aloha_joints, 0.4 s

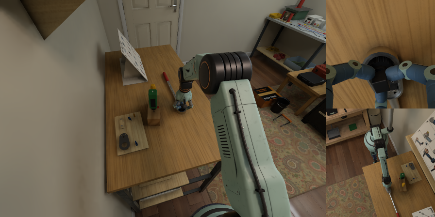R joints 8 48 77 0 46 -51, 600 -87 39, 4 -2 -100, 73 69 2, 18, tips 0 -17 132, 13 8 132, -15 10 133. Torso joints 302. Base. Head -16 48. Camera 47 189 702, 64 -18 -74, -27 -96 0
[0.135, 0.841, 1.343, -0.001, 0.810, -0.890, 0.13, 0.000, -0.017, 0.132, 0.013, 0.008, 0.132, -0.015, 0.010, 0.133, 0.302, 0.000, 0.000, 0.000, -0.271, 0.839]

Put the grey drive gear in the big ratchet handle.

[0.135, 0.856, 1.343, -0.001, 0.794, -0.890, 0.02, 0.000, -0.011, 0.128, 0.006, 0.005, 0.128, -0.005, 0.003, 0.126, 0.302, 0.000, 0.000, 0.000, -0.271, 0.838]
